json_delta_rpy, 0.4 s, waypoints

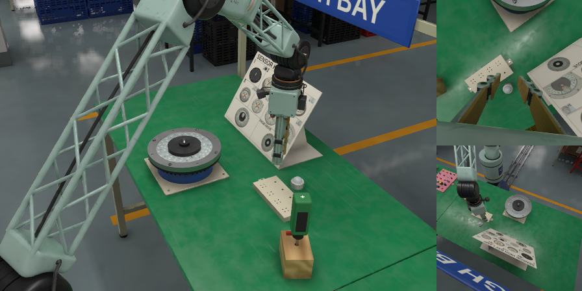R 392 -781 123, 1 2 -100, 74 -67 -1, 54. Camera -592 -102 913, 76 -36 -54, -43 -90 -1

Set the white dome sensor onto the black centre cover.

{"arm": {"position": {"x": -43.7, "y": -50.8, "z": -46.7}, "rotation": {"roll": -1.1, "pitch": 0.7, "yaw": 12.0}}}
